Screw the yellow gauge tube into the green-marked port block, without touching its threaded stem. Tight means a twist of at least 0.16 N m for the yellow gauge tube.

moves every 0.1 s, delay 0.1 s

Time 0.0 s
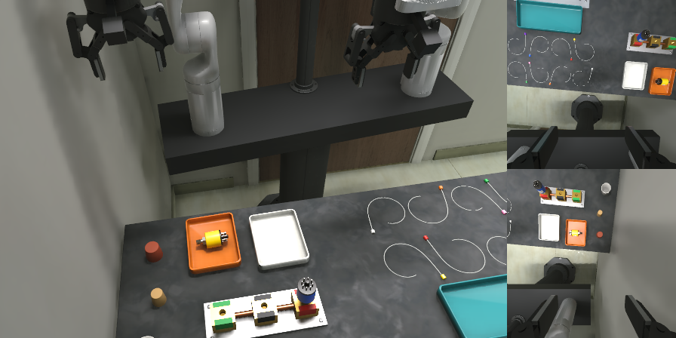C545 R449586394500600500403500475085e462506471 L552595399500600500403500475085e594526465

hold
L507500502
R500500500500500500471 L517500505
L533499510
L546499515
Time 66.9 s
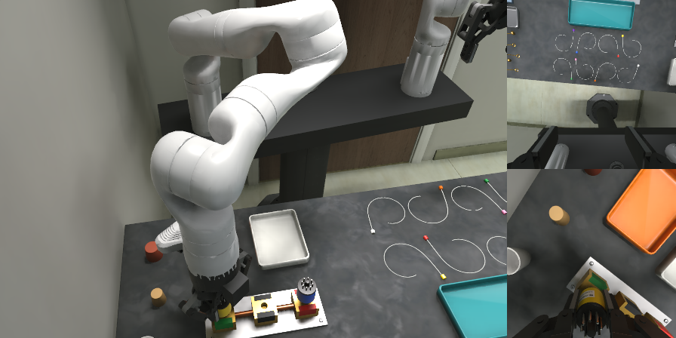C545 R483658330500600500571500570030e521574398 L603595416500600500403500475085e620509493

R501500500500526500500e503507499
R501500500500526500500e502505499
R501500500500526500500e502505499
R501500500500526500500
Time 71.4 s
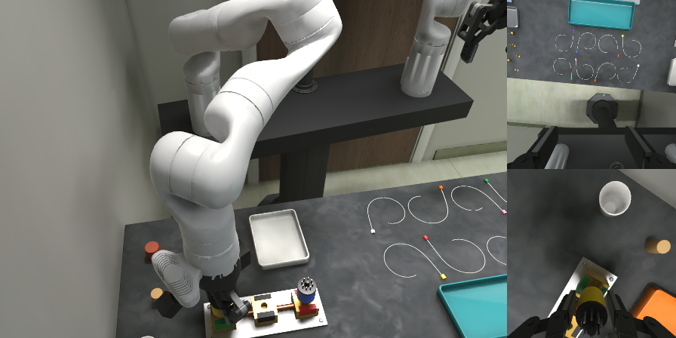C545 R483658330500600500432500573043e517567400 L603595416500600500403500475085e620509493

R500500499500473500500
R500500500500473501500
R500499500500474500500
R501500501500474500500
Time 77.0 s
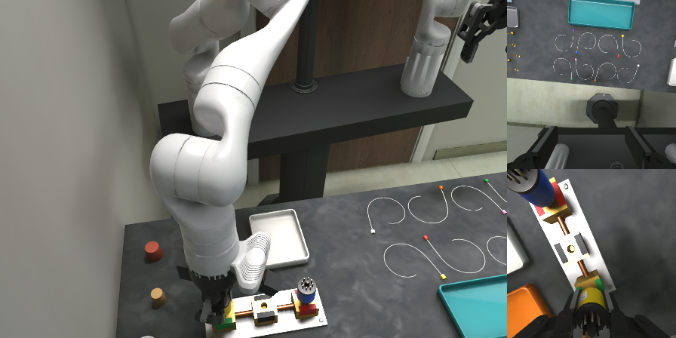C545 R483658329500600500470500405030e506553401 L603595416500600500403500475085e620509493

R500500501500526500500
R500500501500526500500
R500500501500526500500
R500500501500526500500
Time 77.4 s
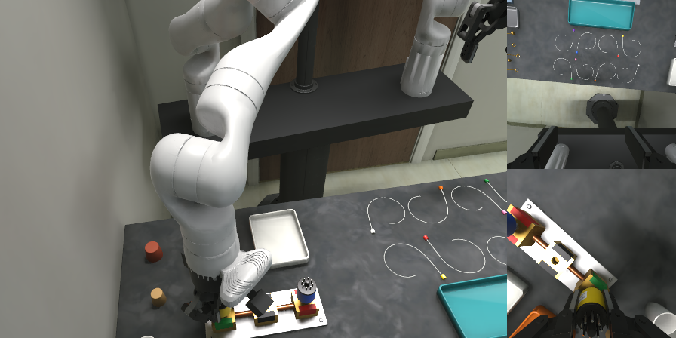C545 R483658329500600500434500425030e508556401 L603595416500600500403500475085e620509493

R500500501500526500500
R500500501500526500500
R500500501500526500500
R500500501500526500500
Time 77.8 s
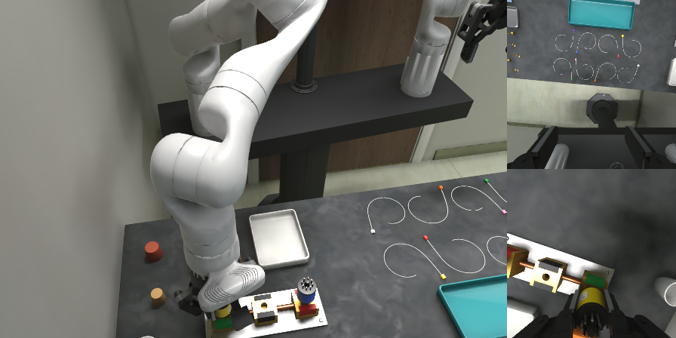C545 R483658329500600500410500457030e511558401 L603595416500600500403500475085e620509493

R500500501500526500500
R500500501500526500500e507508499
R501500501500526500500e507508499
R501500501500526500500e506506500
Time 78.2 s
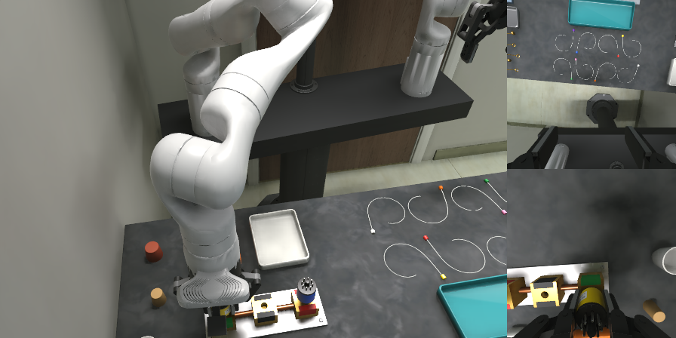C545 R483658329500600500400500496030e513561400 L603595416500600500403500475085e620509493

R501500501500526499500e505506500
R501500501500526500500
R501500501500526500500
R501500501500526500500
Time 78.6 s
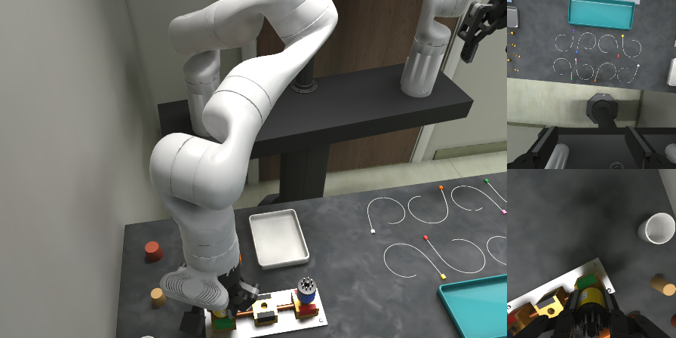C545 R483658329500600500407500536030e515564400 L603595416500600500403500475085e620509493

R501500501500526500500
R501500501500526500500
R501500501500526500500
R501500501500526500500
